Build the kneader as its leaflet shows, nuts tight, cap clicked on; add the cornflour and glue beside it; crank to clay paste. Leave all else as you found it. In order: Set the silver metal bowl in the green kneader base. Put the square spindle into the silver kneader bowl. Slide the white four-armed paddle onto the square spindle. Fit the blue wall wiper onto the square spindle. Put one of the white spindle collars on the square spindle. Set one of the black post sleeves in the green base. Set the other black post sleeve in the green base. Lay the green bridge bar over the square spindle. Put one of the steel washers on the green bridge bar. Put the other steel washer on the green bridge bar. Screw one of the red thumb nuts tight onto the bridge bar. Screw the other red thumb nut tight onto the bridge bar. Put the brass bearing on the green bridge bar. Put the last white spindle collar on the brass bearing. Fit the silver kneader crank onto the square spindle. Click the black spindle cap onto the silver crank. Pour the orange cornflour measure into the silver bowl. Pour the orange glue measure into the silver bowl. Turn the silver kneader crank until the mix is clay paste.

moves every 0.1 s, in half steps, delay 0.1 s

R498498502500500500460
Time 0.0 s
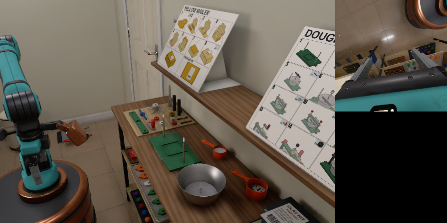C526 R396641421500600500471500596110

R506498501500496498460
R520502504500490498460
R549506505502478496460
R579510506503466494463
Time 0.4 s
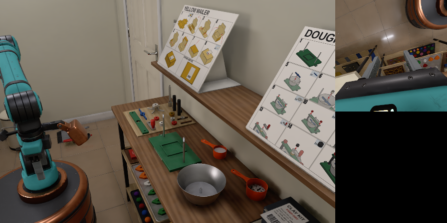C526 R399642421501600500466500594047

R607516508503454490500
R630520509503444488500
R642522512502440484500
R650522511500436484500
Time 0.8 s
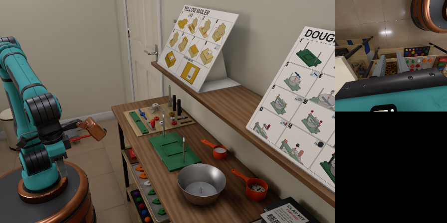C526 R419645423506600503441501580030

R650522511500436482500
R652522511498436482500
R650522511498436482500
R652522511496436480500
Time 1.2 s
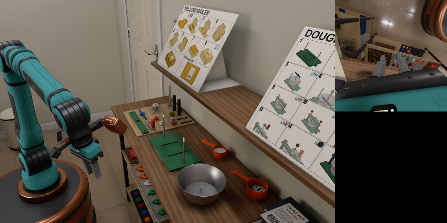C526 R444649425513599506416508554030

R652522511494436480500
R652522511494436480500
R650522511492438481500
R650522511492438479500
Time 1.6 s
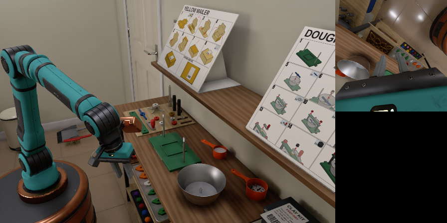C526 R469653427520597509404518520030

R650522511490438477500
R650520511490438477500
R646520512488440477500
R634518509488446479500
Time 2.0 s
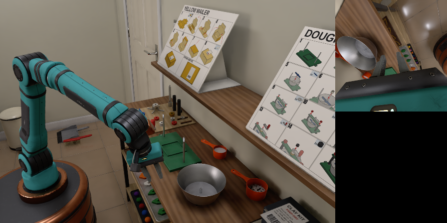C526 R494657429528595513406530484030

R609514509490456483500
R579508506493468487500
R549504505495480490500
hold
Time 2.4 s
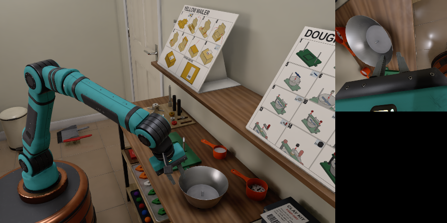C526 R510660431533593515414536463030

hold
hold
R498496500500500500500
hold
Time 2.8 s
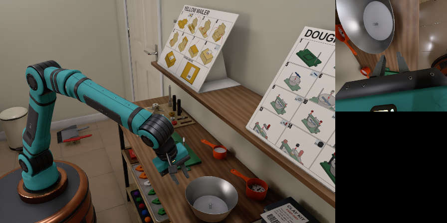C526 R511660431533593515415537462030

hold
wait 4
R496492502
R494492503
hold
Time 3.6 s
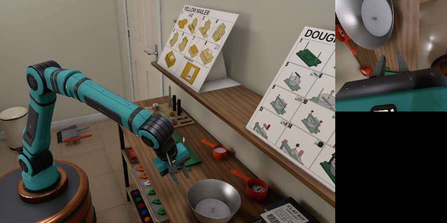C526 R511660431533593515415536462030

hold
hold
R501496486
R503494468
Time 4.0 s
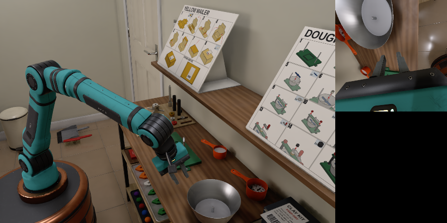C526 R511659430533593515415536462030

R506492435
R509490411
R512488392500502500500
R511488390
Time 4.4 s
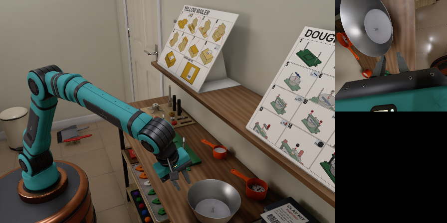C526 R512658418533593515415536462030

R509490409
R505492431
R502492462
hold
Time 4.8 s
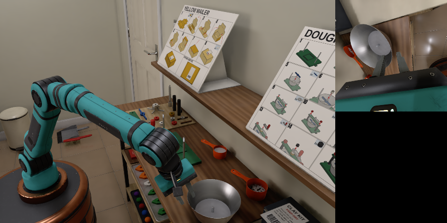C526 R514657404533593515415536462030

hold
hold
R498498500
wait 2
R502508502
R506522501
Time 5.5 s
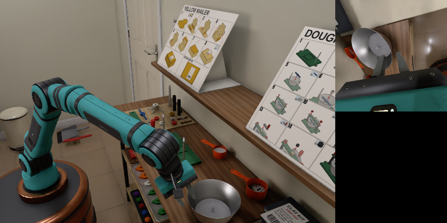C526 R514657404533593515415536462030

R513542505500502498500
R517554506
R517552508
R515544509500500500500
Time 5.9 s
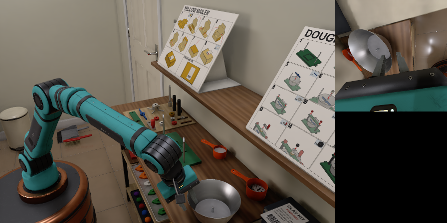C526 R517664404534593515415537463030

R513534507
R509526507
R507516505
hold
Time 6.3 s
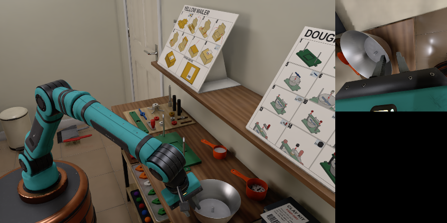C526 R519671405534593515415537463030

hold
R498498500500500500470
hold
hold
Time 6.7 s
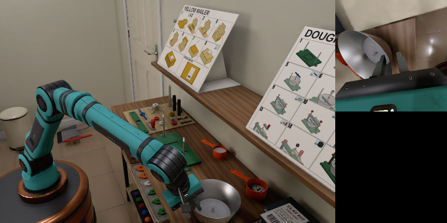C526 R519671406534593515415537463018

hold
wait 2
R496480500
R494464505
R485442515
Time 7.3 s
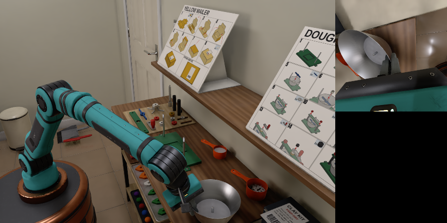C526 R519671405533593515414536463004

R475430535
R454430561
R436438587
R424448604
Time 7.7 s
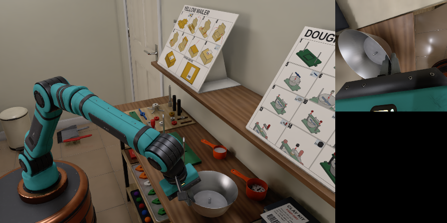C526 R515661411533593514414536463004

R419452614
R419454616
R417456619
R417458617502500498500
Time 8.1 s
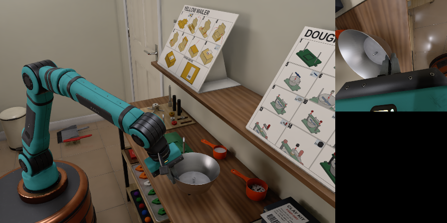C526 R502654430533593514414536463004

R419460618
R423464616
R430468607
R444476586
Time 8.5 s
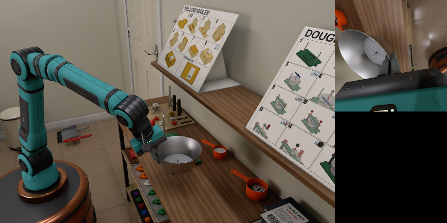C526 R489648448534593514415537463004

R458480564
R470486545
R475488537
R471490553
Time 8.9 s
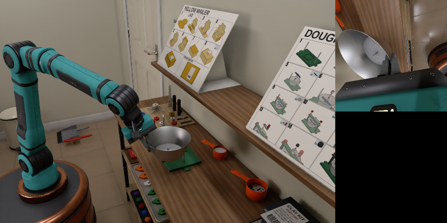C526 R482646459534593514415536463004

R467494576
R470504605
R480520623
R504542626
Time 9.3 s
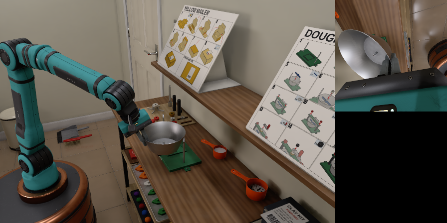C526 R477646471534593514414536463004

R528560618
R544570602
R553574587
R547560566
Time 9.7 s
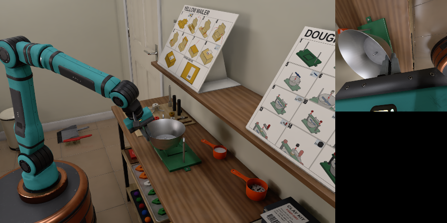C526 R481657490533593514414536463004

R535544549
R519522528
hold
hold
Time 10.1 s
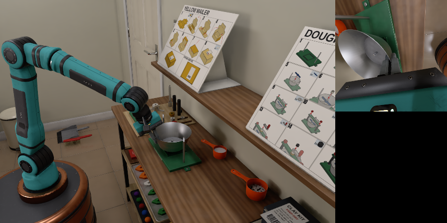C526 R487665498533593514414536463004

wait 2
R500498502
R502500502
R502504504
R502504504
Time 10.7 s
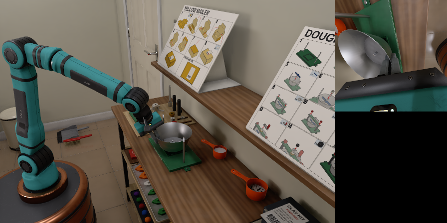C526 R487665498533593515415536463004

R502506504502500496500
R500506502
R500508502
R498508500
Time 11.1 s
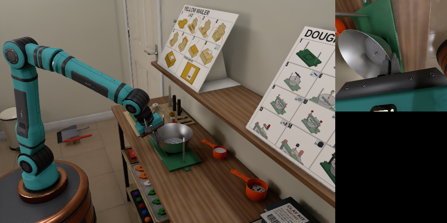C526 R488667499535593515415538463004

R498508502
R498494500
hold
hold
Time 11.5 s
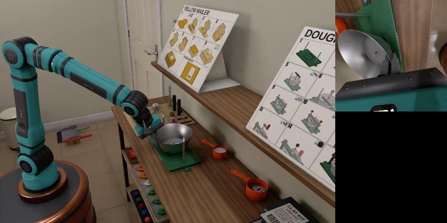C526 R488667499536592516416539463004

hold
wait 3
R498496502500498500500
R498498504
R496498504500500500500
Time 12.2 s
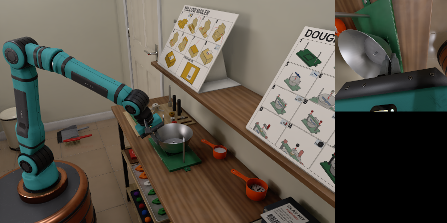C526 R488667499535592515415538463004

R494498505500502500500
R494498503500504500500
R494498503500504500500
R496498498500500500500
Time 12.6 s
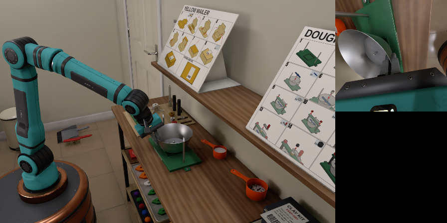C526 R488667499535592515415538464004

R498498496
R499498494500494502500
hold
R500498500498500502500
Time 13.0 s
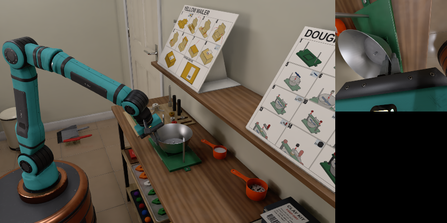C526 R488667498535592516415538463004

R500498504498504500500
R498496500500500498500
hold
hold
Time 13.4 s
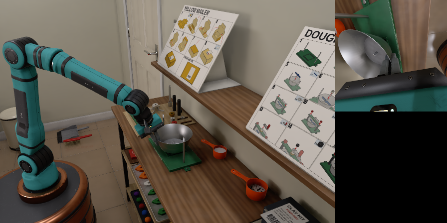C526 R488667498534593515415538463004

R500496500
R500496502500502500500
hold
hold
R502498504
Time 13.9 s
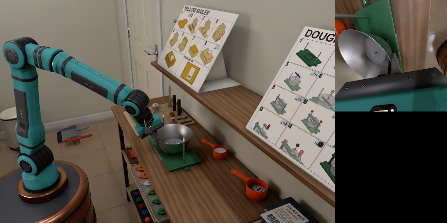C526 R488667498534593515415537463004

R503498508
R503498510500502498500
R499500510500504498500
R498496498500500498500
hold
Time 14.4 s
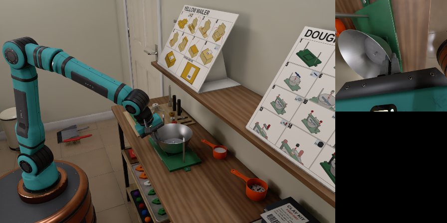C526 R487667499534593515415537464004

hold
hold
R498496502
hold
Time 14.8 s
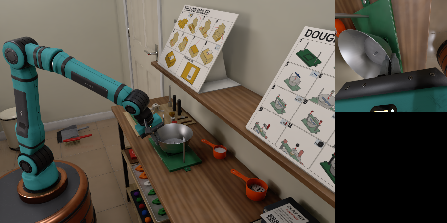C526 R488667498534593515415537463004

R500496502500496500500
R502494500500490500500
R502494500500488500500
R504498502500488498500
hold
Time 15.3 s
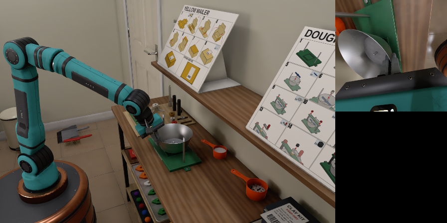C526 R488666498533593516417537459004

R498496502500500498500
hold
hold
hold
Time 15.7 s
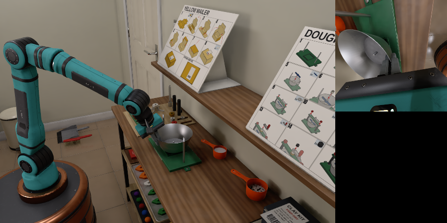C526 R488666498533593516417537459004

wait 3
R496494502500504500500
R496494504502508500500
R495494507502510500500
R495494509502512498500
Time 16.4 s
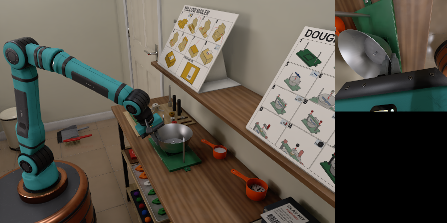C526 R488666498533593515415536461004

R495492509502512498500
R495492509500514498500
R497494506
R499500506500502498500
